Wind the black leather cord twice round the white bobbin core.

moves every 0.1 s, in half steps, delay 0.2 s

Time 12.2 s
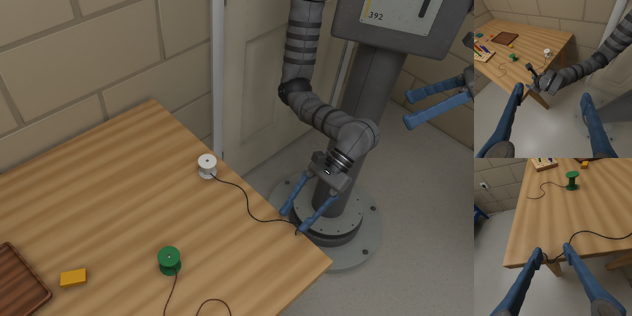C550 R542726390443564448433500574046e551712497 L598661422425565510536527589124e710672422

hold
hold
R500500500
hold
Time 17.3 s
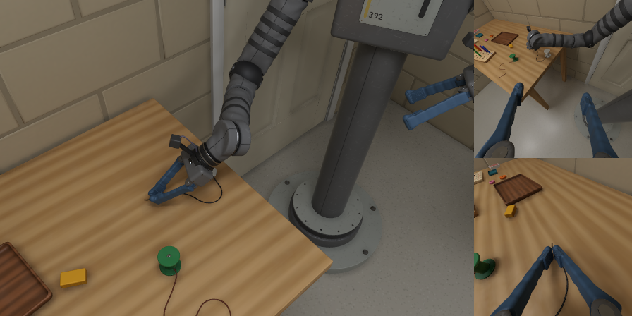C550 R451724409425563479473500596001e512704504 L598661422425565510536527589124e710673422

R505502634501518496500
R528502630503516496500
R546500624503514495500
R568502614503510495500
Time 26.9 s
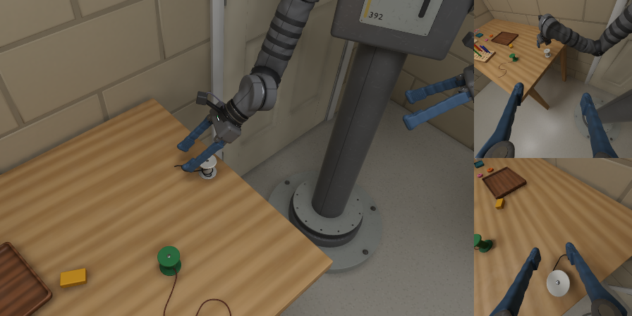C550 R477708427432571481474501597056e532712506 L598661422425566510536527589124e710672422

R593448503
R575464503
R557474502
R533486501
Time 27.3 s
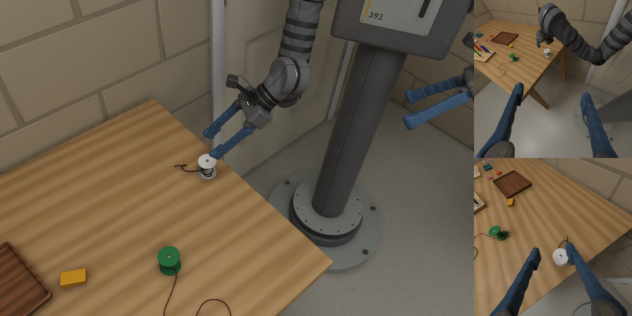C550 R493698428432571481474501597056e547712498 L598661422425566510536527589124e710672422

hold
R504498501
hold
hold
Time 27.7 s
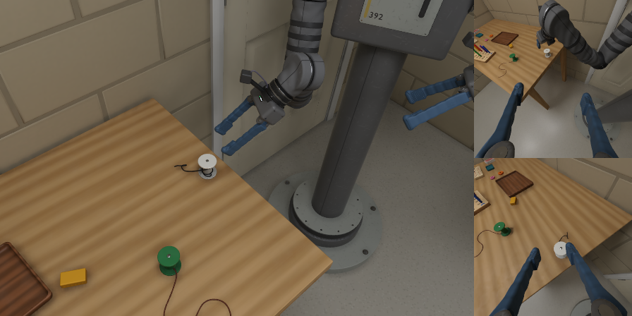C550 R497697428432571482474500597056e551712496 L598661422425566510536527589124e710672422

hold
hold
hold
hold
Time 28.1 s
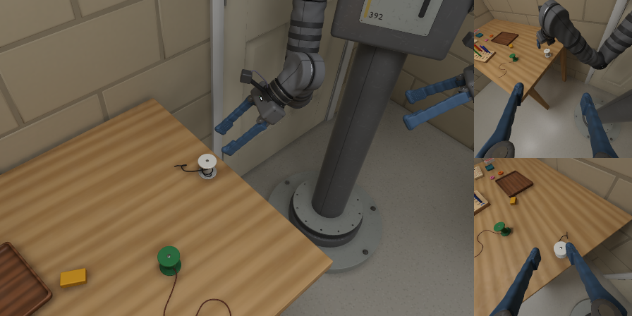C550 R497697428432571482474500597056e552712496 L598661422425565510536527589124e710672422

hold
hold
hold
hold
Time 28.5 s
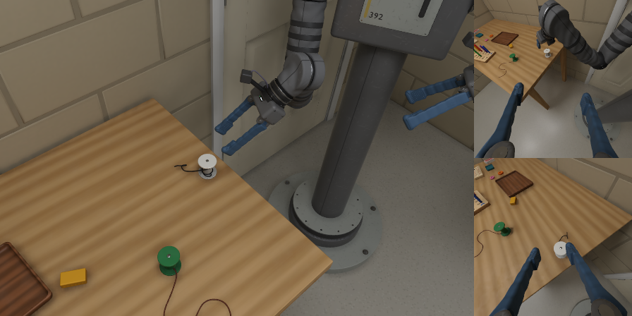C550 R497697428432571482474500597056e552712496 L598661422425566510536527589124e710672422

done
